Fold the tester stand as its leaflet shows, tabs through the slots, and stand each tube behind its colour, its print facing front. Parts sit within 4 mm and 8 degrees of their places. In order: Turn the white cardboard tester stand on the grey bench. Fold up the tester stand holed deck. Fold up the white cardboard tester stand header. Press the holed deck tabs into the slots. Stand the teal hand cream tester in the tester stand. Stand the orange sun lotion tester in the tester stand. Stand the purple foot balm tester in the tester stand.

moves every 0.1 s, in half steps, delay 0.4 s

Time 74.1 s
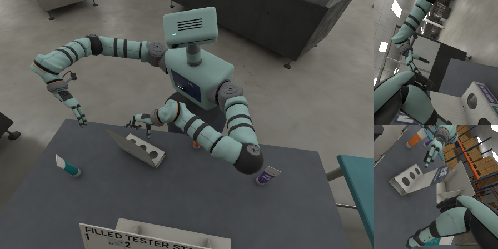C556 R395640349489596473577491437080t524498606i518592603m504592605e392616443 L454650341458586473589533469061t513511603i513411604m505464562e551618300

hold
hold
R491476496491494501500t499507501i500494501m500497500 L515468486505496497500
R481460493485490502500t499513501i500488501m500491500 L528438470509490492500
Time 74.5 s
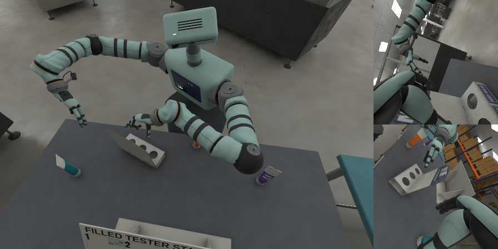C556 R395640349489596473577491437080t514490603i518589604m504590605e392616443 L454650341458586473589533469061t513511603i513411604m505464562e551618300

R488470496489492502500t500516501i500485501m500488500 L534426467511488491500
Rt500513500i500487500m500488500e502496492 L535426466511488491500
Rt500512500i500488500m500488500 L534426464511488491500
Rt500514500i500488500m500488500 L533426463511486491500
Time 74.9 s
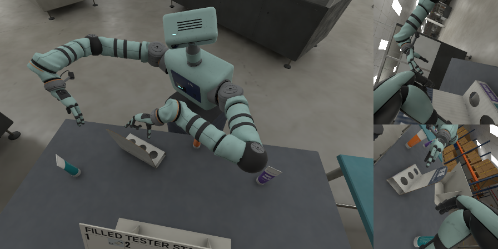C556 R393637348489594469579489440080t513493604i518586605m504588605e392616443 L456646339460588474590532472061t513511603i513411604m505464562e554616300

Rt500513500i500488500m500488500 L533424463512486493500
Rt500505500i500495500m500488500 L535422461512488493500
Rt500503500i500495500m500495500 L538420462514488491500
Rt500503500i500497500m500495500 L538420462514486491500
